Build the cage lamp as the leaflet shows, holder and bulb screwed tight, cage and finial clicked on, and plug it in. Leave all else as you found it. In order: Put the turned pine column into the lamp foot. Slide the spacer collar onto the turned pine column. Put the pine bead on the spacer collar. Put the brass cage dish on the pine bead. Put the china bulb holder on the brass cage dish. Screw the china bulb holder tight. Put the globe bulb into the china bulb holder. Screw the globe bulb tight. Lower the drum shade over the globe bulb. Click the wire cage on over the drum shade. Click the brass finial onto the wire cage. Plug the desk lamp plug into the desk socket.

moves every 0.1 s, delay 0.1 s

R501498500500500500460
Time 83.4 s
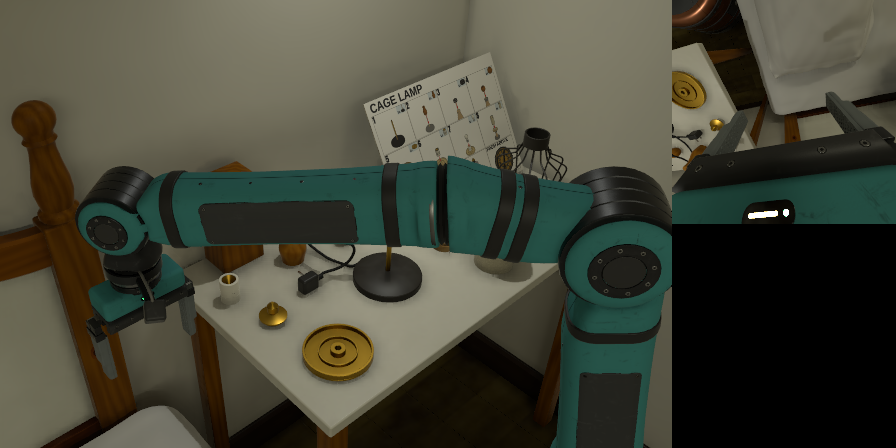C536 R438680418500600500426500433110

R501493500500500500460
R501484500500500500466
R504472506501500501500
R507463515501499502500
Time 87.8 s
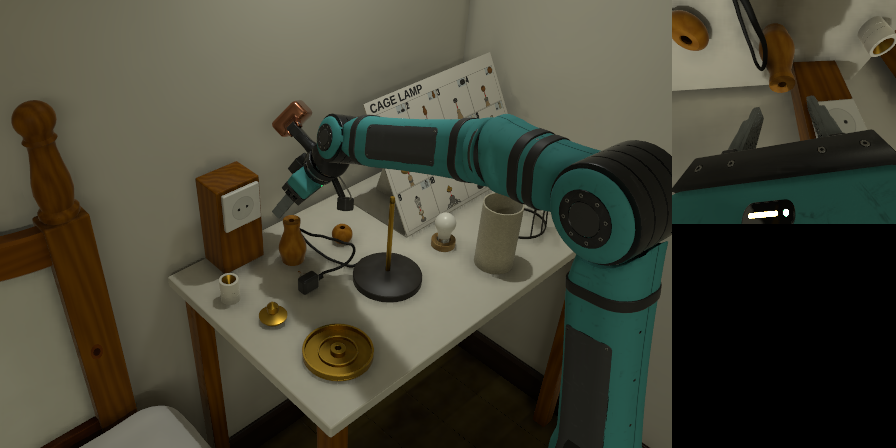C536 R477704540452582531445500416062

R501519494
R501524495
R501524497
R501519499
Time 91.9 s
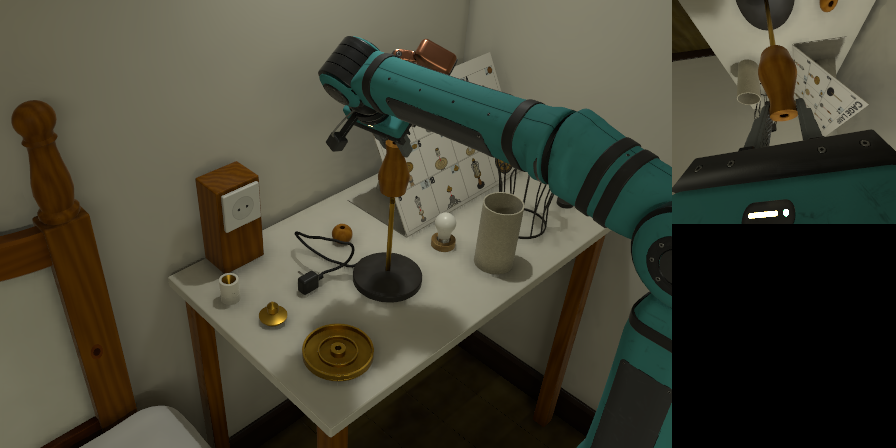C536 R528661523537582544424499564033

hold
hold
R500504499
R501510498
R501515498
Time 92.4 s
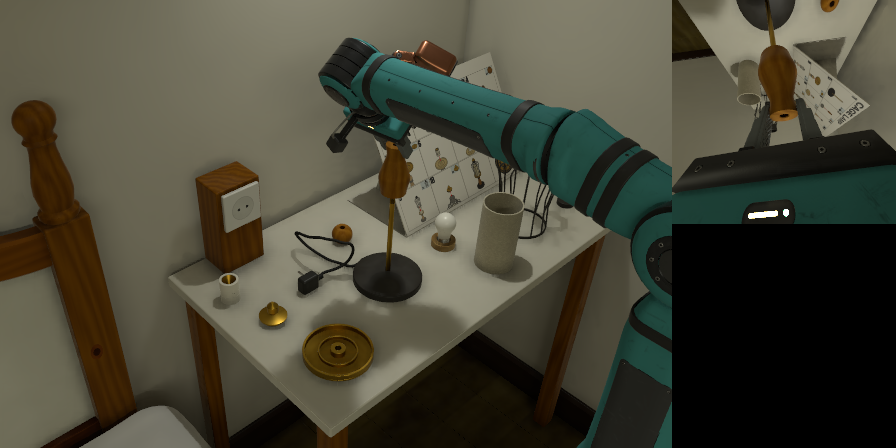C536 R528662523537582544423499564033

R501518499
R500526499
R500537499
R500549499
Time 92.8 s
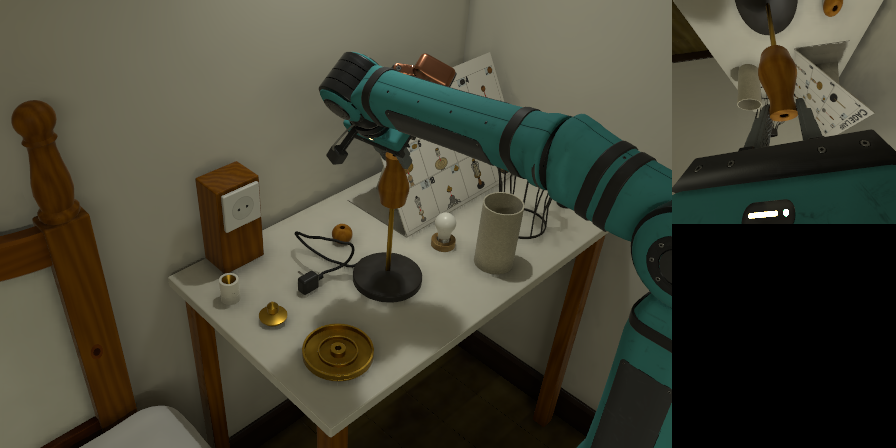C536 R528670523537582544423499564033

R501555499
R501559499
R501560499
R501557499
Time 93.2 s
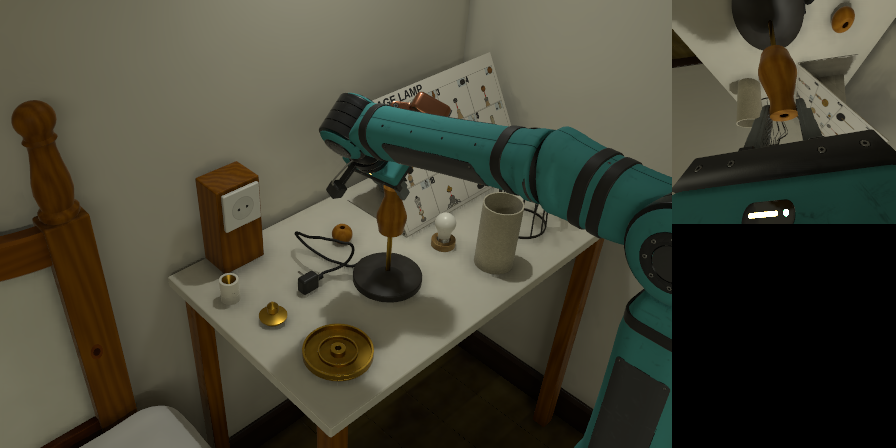C536 R528686523537582544423499564033

R501552499
R501540498
R500528498
R500515499
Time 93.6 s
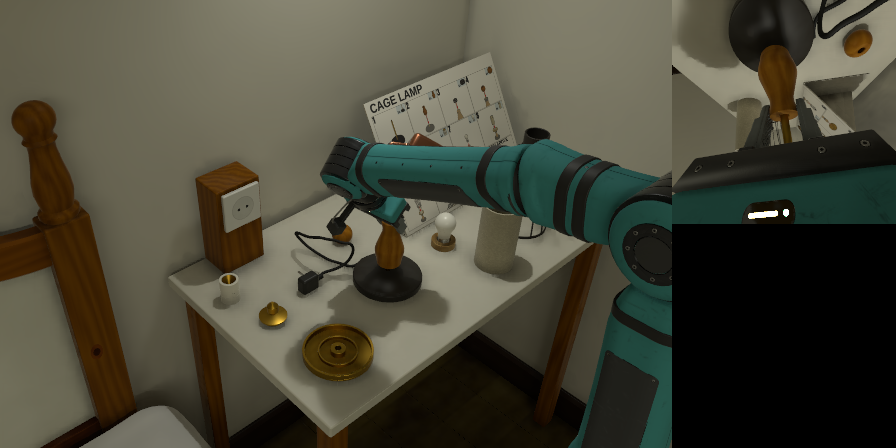C536 R528706523537582544424499564033

hold
hold
hold
R501500499500500501522
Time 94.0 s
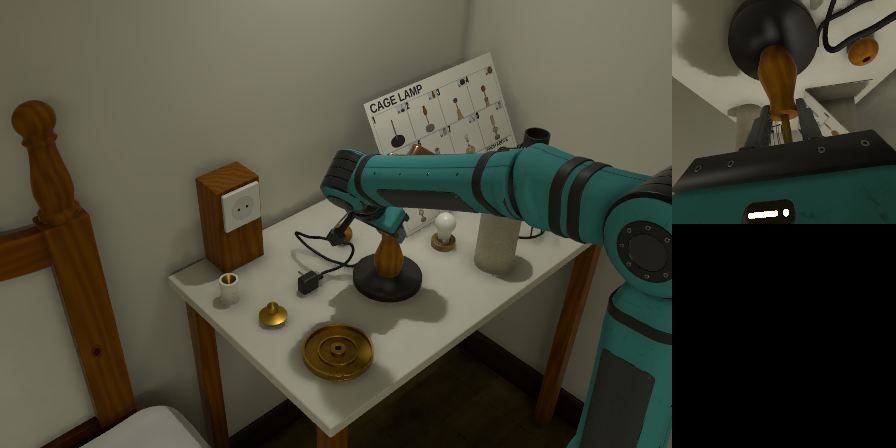C536 R528709523537582545423499564033

hold
hold
hold
R500494500
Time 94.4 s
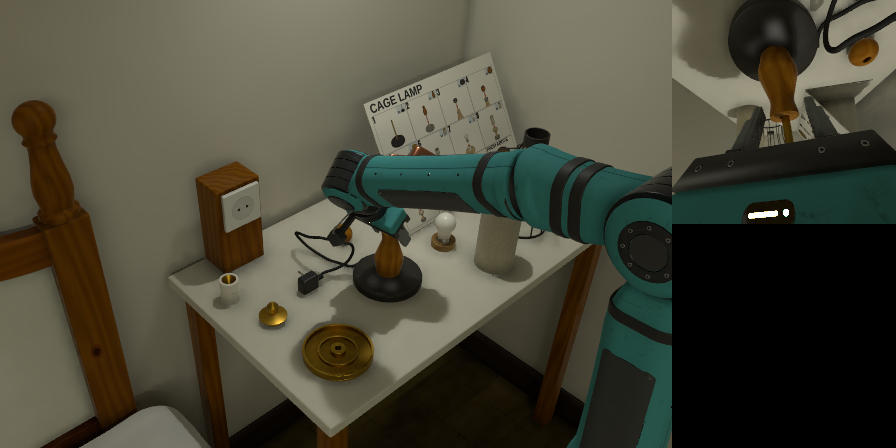C536 R528709523536582544423499564055

R500485500
R500471500
R500456499
R503444501500499499500
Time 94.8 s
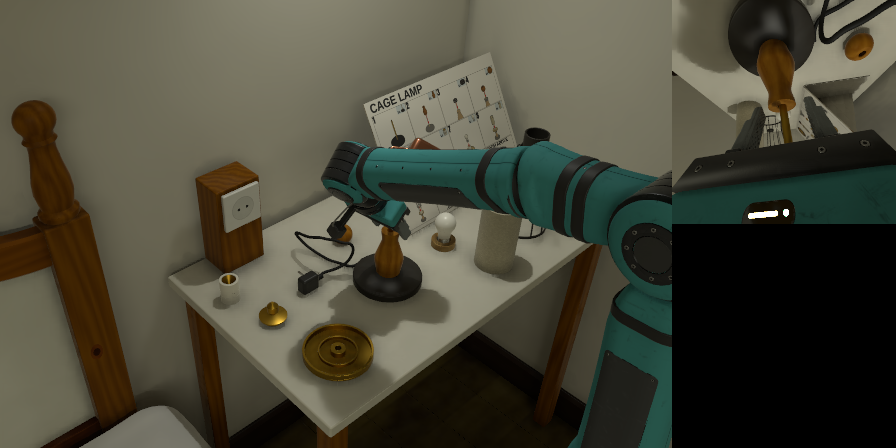C536 R528702523536582544423499564055

R508437504499497499500
R519442512497491499500
R532453521494484498500
R544468528492478498500
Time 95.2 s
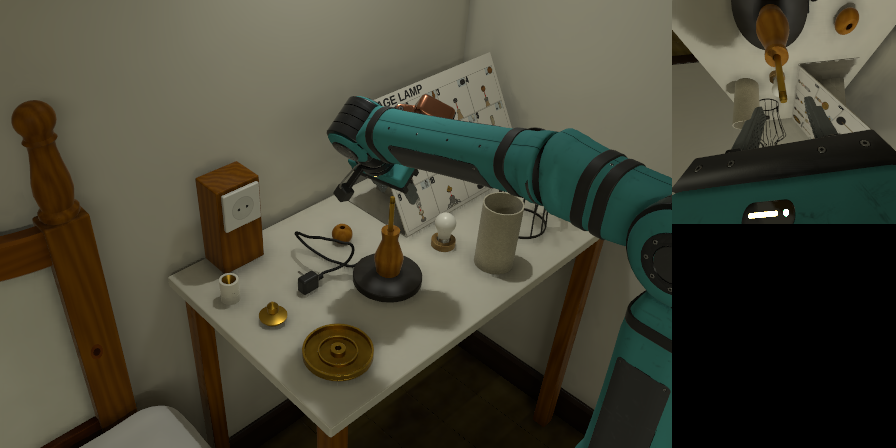C536 R533682526533583545418502557055

R551480533491474497500
R555488534491472497500
R556492535491472497500
R556492535491472497500
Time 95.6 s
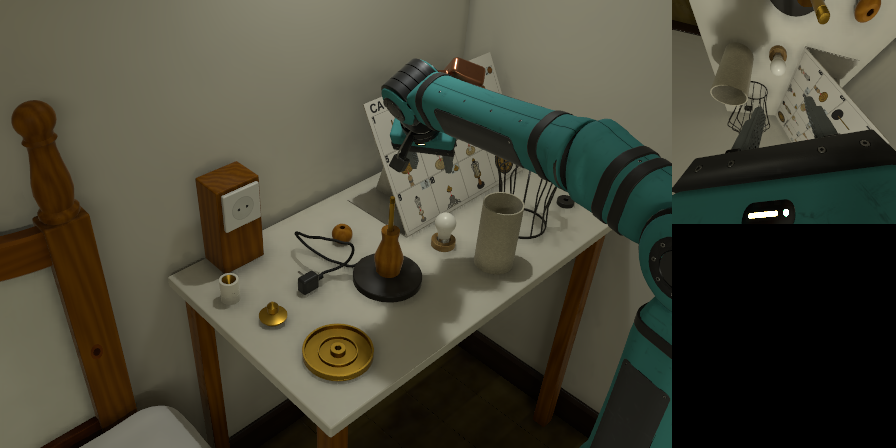C536 R551677538522588543405510528055

R556492535491472497500
R556493535490471497500
R556492535490471497500
R556492534490471497500
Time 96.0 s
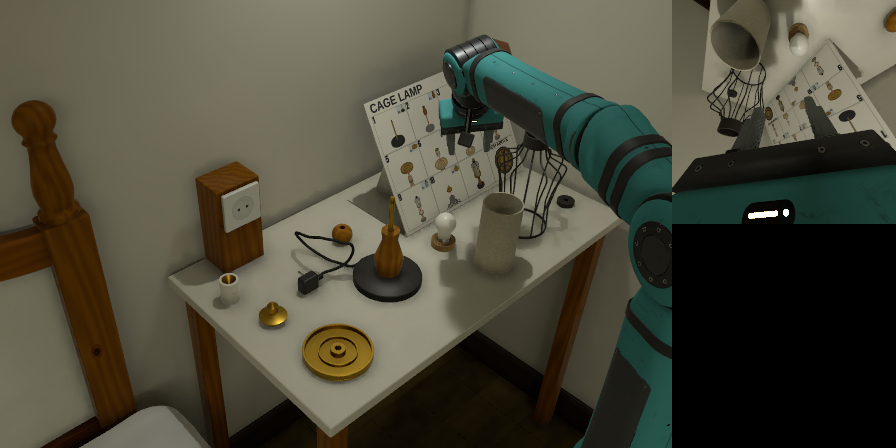C536 R570675550511592537401514493055

R556492534491472496500
R556492533491472496500
R556493533491472496500
R556492533490472497500
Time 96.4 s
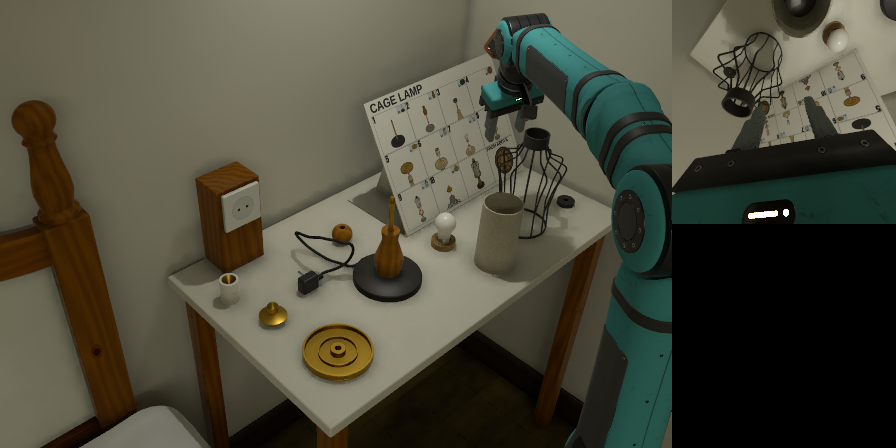C536 R589672562503596529410515459055

R557492532490472497500
R557492532490471497500
R557492532490471497500
R557494532490471497500
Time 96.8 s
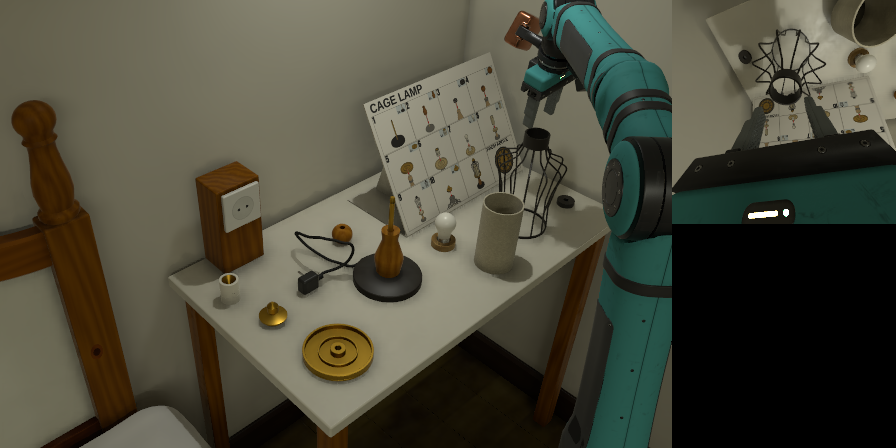C536 R608670574499598517430511430055

R557499533490472497500
R555510531490474497500
R550524528491476497500
R540539522493480497500
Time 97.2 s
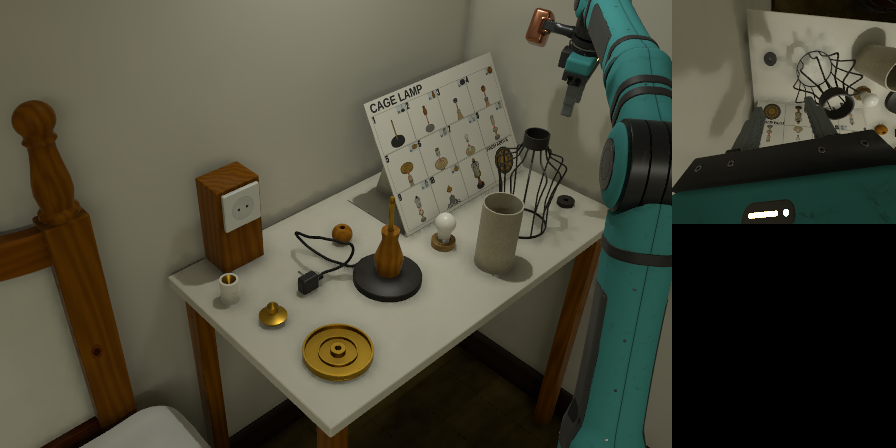C536 R625671584498600507452505412055

R529552515495485498500
R517560508497491498500
R509564503
R503566500
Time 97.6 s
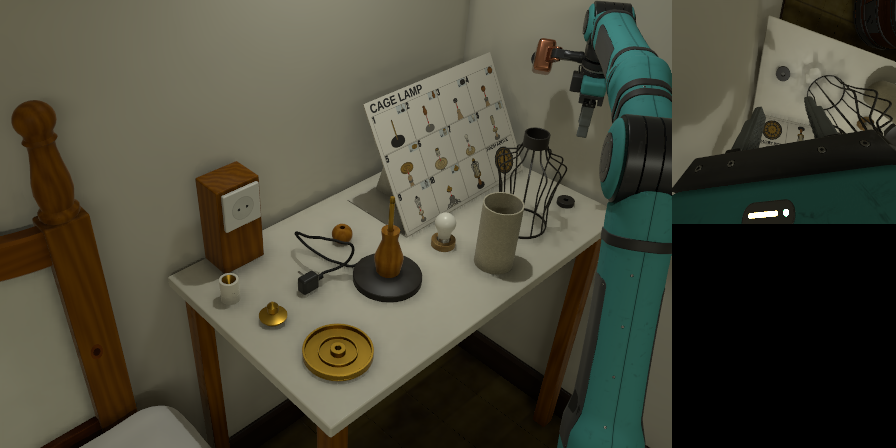C536 R634689589499600500468500405055

R500566499
R500565498
R499562499
R500553498
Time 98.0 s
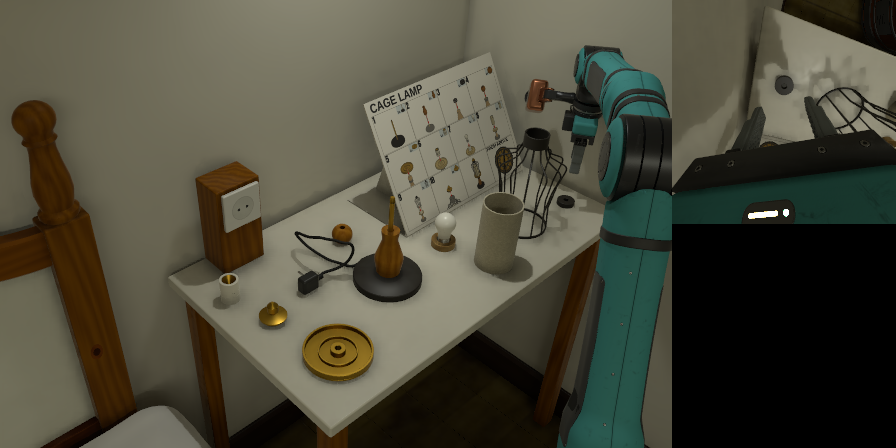C536 R635712589500600500469500405055

R500541499
R500525498
hold
hold
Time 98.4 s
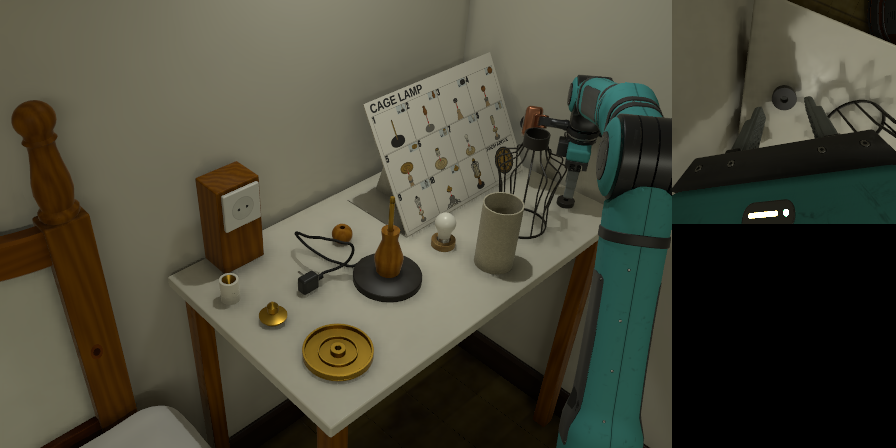C536 R635726589500600500469500405055

R500499499
hold
hold
R500507499
R500516500
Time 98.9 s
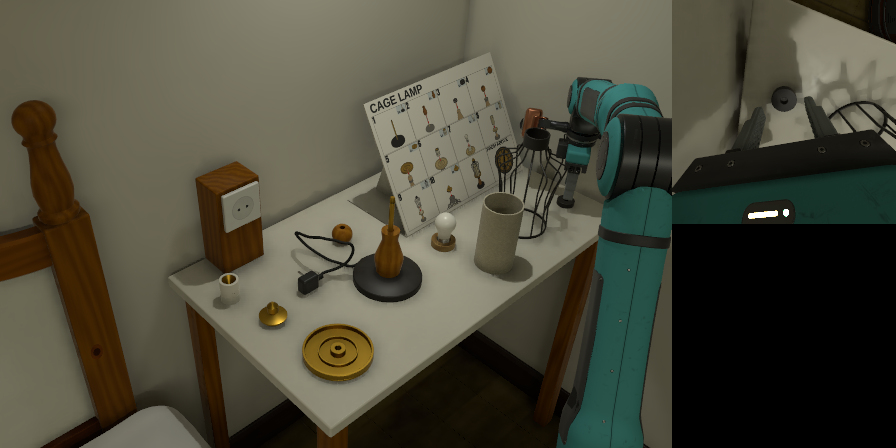C536 R635727589500600500469500405055

R500523500
R500522500
R500514498
R499506498
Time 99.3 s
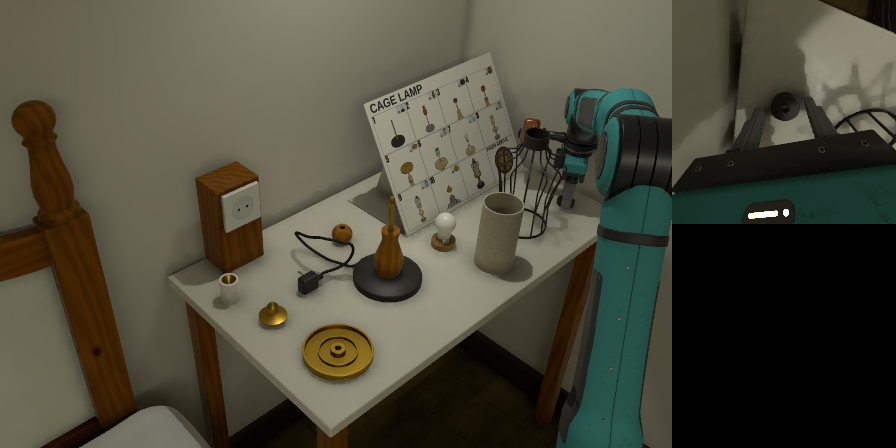C536 R635735590500600500469500405055

hold
hold
R500498499
R501498499500500500460
R500498499500500500460
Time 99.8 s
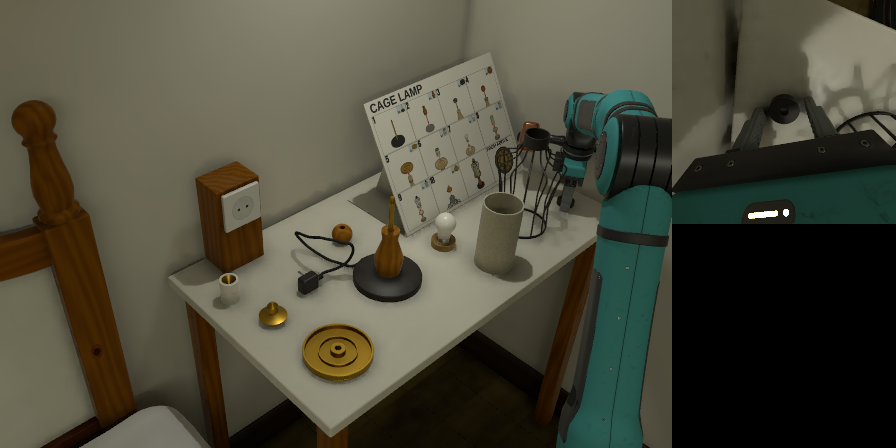C536 R635736589500600500469500405055

R500498499500500500460
R500498499500500500490
R500497499500500500490
R500489499500500500490
R500477499
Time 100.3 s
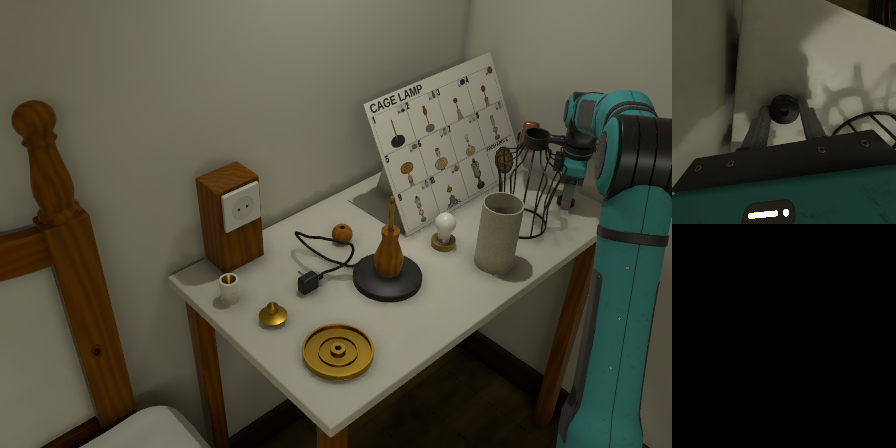C536 R635735589500600500469500405039

R500459499
R500445499
R500435499
R500430499
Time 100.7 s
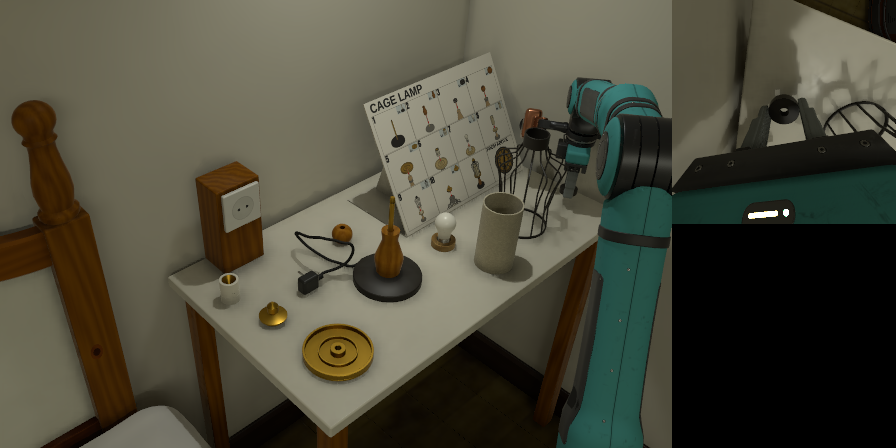C536 R635725590500600500469500405039

R500428499
R500428499
R498428498
R494429495500501500500
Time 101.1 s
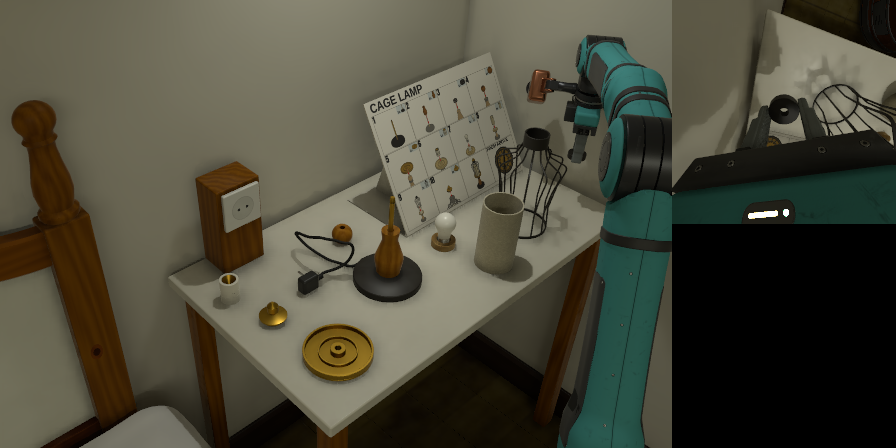C536 R635698590500600500469500405039

R485432489500502500500
R475438483500504500500
R462451475500505500500
R451466469500507500500
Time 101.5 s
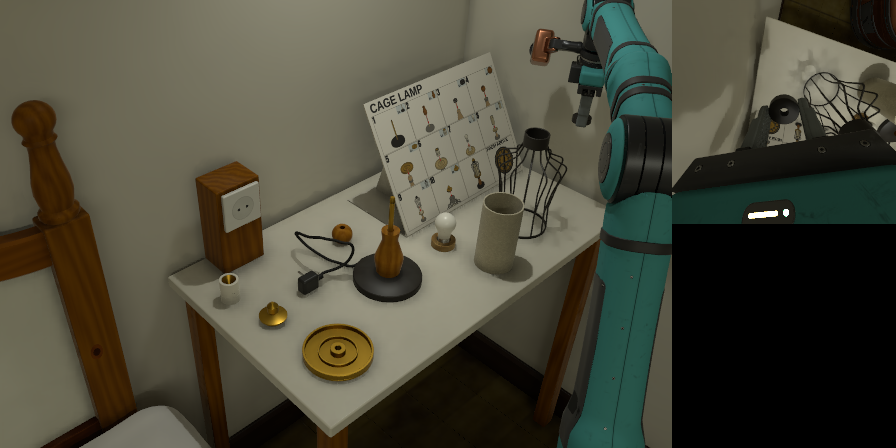C536 R629676586500600500466500406039

R444482463500508500500
R441493461500508501500
R441500461500508501500
R440503461500508501500
